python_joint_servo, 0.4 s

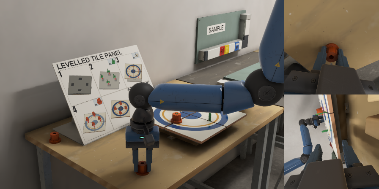R joints 18 7 56 72 -101 -31, 403 -103 70, -1 98 -18, 0 -18 -98, 52. L joints 31 5 84 0 -88 -77, 407 412 20, 0 0 -100, -72 -69 0, 27. Torso joints 835. Base. Camera -206 1079 579, 64 -69 -34, -74 -68 0
right.servo_j([0.318, 0.114, 0.969, 1.251, -1.763, -0.547])
right.gripper.move(0.052)
left.servo_j([0.543, 0.080, 1.460, 0.003, -1.542, -1.351])
left.gripper.move(0.027)
torso.move(0.835)
base.move(0.000, 0.000, 0.000)

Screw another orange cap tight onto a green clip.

left.servo_j([0.530, 0.070, 1.499, 0.002, -1.571, -1.295])
left.gripper.move(0.000)
